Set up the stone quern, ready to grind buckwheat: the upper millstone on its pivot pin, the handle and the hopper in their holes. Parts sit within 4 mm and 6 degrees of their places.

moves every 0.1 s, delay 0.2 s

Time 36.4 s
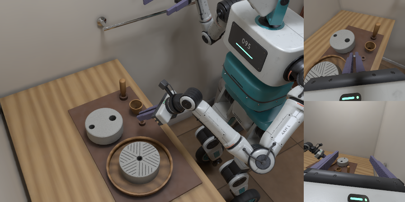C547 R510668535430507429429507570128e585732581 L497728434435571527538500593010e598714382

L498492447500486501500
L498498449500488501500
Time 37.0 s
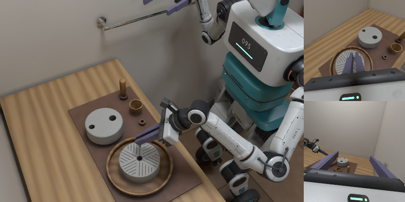C547 R510667535430507429429507570128e585732581 L496722401429570507509499600010e606711373

hold
L500500500
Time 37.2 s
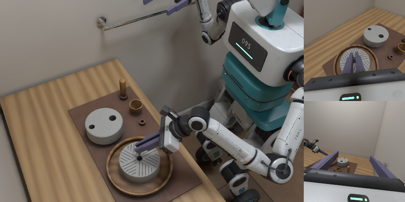C547 R510667535430507429429507570128e585732581 L496725395429570504506500600010e608711372

hold
L500501500
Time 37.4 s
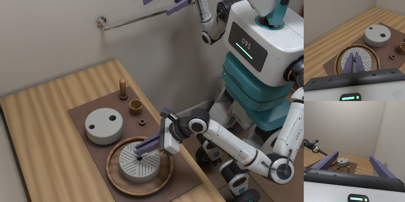C547 R510667535430507429429507570128e585732581 L496726395429570504505500600010e608711372

L500505500
L500509500
L500511500
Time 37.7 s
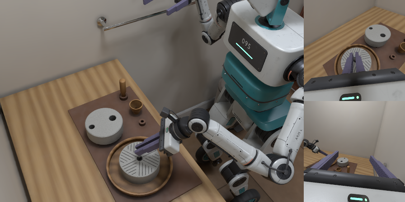C547 R510667535430507429429507570128e585732581 L496726395429570504505500600010e609712372

L500511500
L500511500
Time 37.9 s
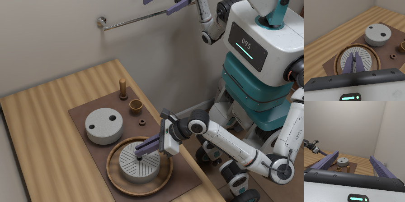C547 R510667535430507429429507570128e585732581 L496728395429570504505500600010e609712372

L500511501
L500511500
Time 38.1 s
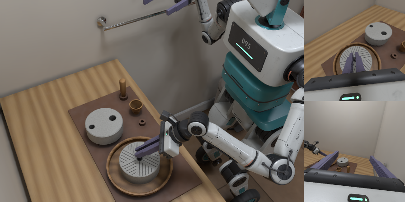C547 R510667535430507429429507570128e585732581 L496730395429570504505500600010e610713372

L500510500
L500506500
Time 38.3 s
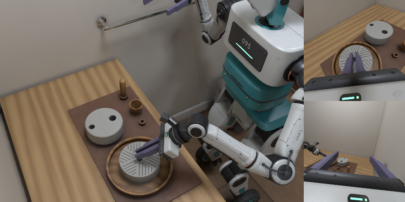C547 R510667535430507429429507570128e585732581 L496732395429570504505500600010e611714372

hold
hold
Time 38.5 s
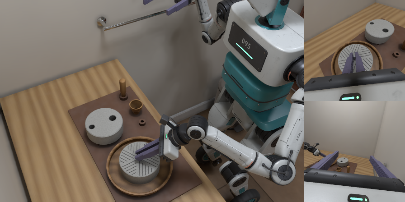C547 R510667535430507429429507570128e585732581 L496735395429570504505500600010e611715373

L500501500500500500527
L500500500
hold
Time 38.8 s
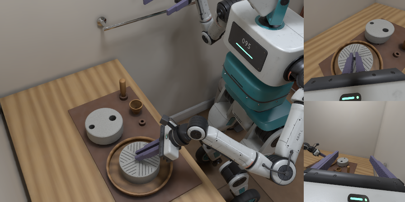C547 R510667535430507429429507570128e585732581 L496735395429570503505500600010e612715373

hold
hold
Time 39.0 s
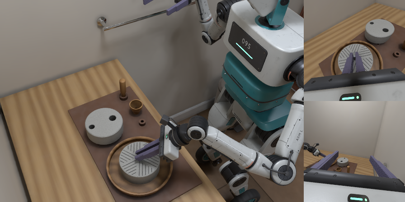C547 R510667535430507429429507570128e585732581 L497735395429570503505500600020e612715373

hold
hold
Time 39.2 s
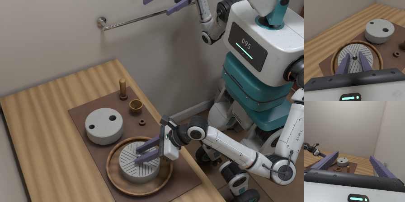C547 R510667535430507429429507570128e585732581 L496735395429570504505500600037e612715373

hold
R491503494500500500493 L500493500500499500500
R482506487501500499479 L499486501500498499497
R472510479 L495482504500496499500
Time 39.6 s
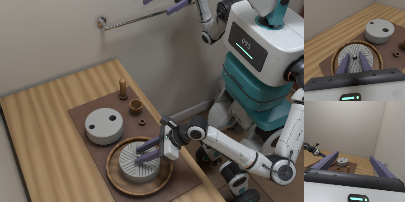C547 R509668534430507429429507570128e585732580 L497734395429570503505500600037e611715373

R466514471501501498475 L492480508500494499500
R464517466502502497500 L489480512500493499500
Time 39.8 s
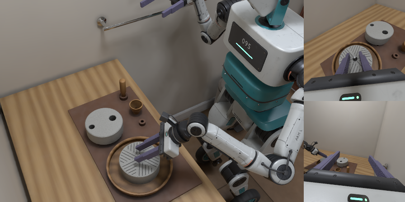C547 R505669531431508429429507570109e584732581 L496731395429571502503500600037e610714373

R465519463504503496487 L485482515501492499500
R466521462504503496500 L480490519500491499482
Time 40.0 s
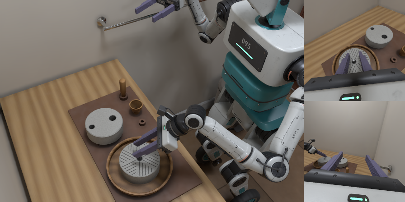C547 R497673524430510429429508570093e581731582 L494726397430571498498500600034e606712374

R467523462504503495486 L477499522500490500474
R469524462505503494500 L477506523500490500500e474493523
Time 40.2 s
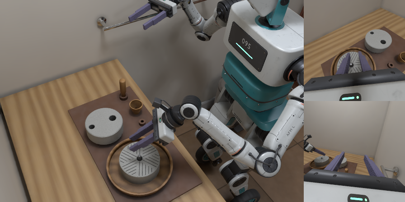C547 R487678513429516431432508572080e573728584 L489722402431572493490500599016e596710380

R470525461505503494487e461492490 L478510521500491500494e477487516
R472527461506503493500e460496481 L480512517500493500500e481486512
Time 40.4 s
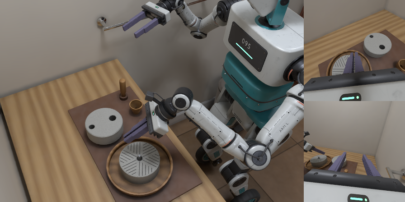C547 R481684505428521434433508574066e566725584 L484724407432572488482500598006e590708385

R473529461506504492485 L482513513500494500500e485487510
R474530461507504492500 L485511510500496501500e488488507
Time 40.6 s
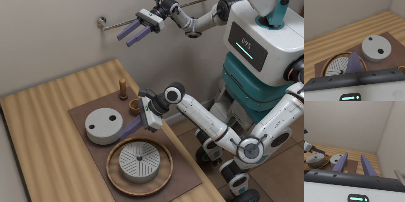C547 R474690496428528436436508576053e557724580 L479726411433572483476500597000e585705388

R476533461508504491484 L489509507500498500500e492490504
R478535463509505489500 L494506504500499500500e496494502
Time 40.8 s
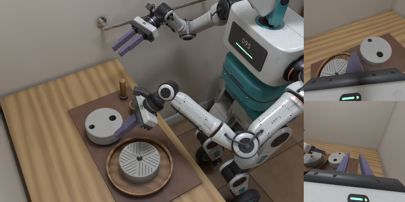C547 R469696487428535440438507578038e549724573 L475729413433572481472500596000e582702389

R480537464509505488485
R483538465510506488500
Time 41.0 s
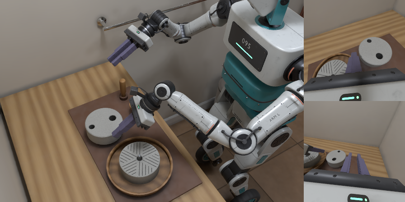C547 R465702481429542444441507580022e545723568 L474730414434572480472500596000e581701390

R486540466511506487495
R489539470511506487500e476485464
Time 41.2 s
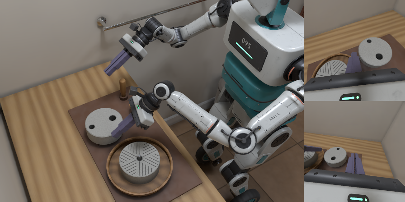C547 R460712471431555453446505584004e536722554 L474730414433572480471500596000e581701390

R492536475510506488500e475477476
R494528484508505490500e480477484
